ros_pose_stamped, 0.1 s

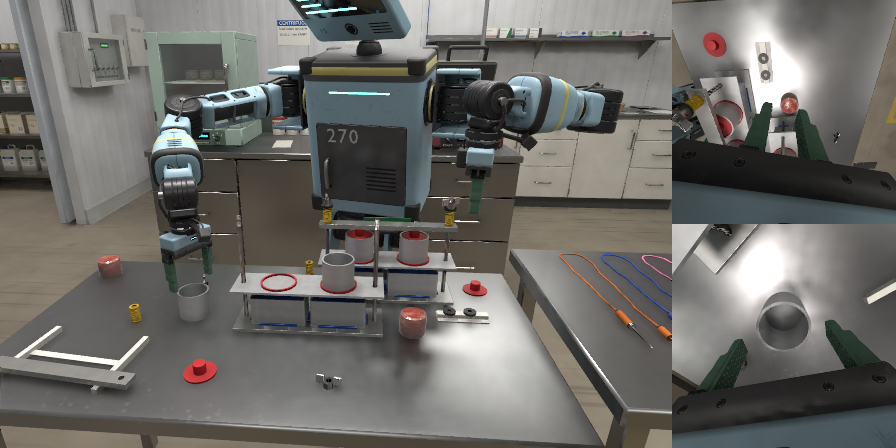R 521 -278 100, 0 0 -100, 98 -17 0, 95. L 371 339 306, 0 -1 -100, 100 0 0, 29. Base. Camera 1275 376 587, -88 -33 -35, -35 94 0
right_pose: {position: {x: 0.5205, y: -0.2776, z: 0.0997}, orientation: {x: 0.766, y: 0.643, z: 0.001, w: 0.001}}
right_gripper: {position: 0.0952}
left_pose: {position: {x: 0.3714, y: 0.3393, z: 0.3061}, orientation: {x: 0.707, y: 0.707, z: -0.002, w: 0.002}}
left_gripper: {position: 0.0290}
base: {forward: 0.0000, left: 0.0000, turn_left: 0.000}

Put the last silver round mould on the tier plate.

right_pose: {position: {x: 0.5206, y: -0.2776, z: 0.0897}, orientation: {x: 0.766, y: 0.643, z: -0.002, w: -0.002}}
left_pose: {position: {x: 0.3712, y: 0.3392, z: 0.3062}, orientation: {x: 0.707, y: 0.707, z: -0.002, w: 0.002}}
